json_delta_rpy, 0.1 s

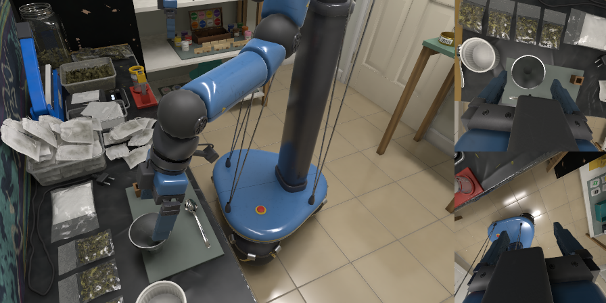R 347 -321 163, 9 -1 -100, -9 -100 0, 94. L 485 519 119, 34 4 -94, 15 -99 1, 93. Base. Camera 444 900 595, -20 -72 -66, -97 26 1

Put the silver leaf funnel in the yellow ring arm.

{"left": {"position": {"x": 0.8, "y": 0.5, "z": -1.4}}}
